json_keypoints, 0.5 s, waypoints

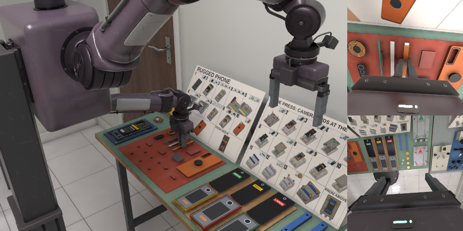R 426 -447 453, 0 0 -100, 0 -100 0, 110. L 529 165 21, 1 1 -100, 0 -100 -1, 11. Base. Camera -194 -896 838, 48 74 -47, 82 -57 -6
{"right": {"points": [425.8, -446.9, 572.6, 425.5, -381.7, 452.7, 425.5, -511.7, 452.4]}, "left": {"points": [528.2, 164.0, 141.4, 528.8, 149.4, 21.3, 528.8, 180.4, 21.5]}, "base": [0.0, 0.0, 0.000]}

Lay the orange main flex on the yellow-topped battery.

{"right": {"points": [426.1, -446.7, 572.5, 425.7, -381.6, 452.6, 425.7, -511.6, 452.4]}, "left": {"points": [516.1, 191.4, 167.5, 516.7, 178.5, 47.5, 516.7, 205.9, 47.6]}, "base": [0.0, 0.2, 0.000]}
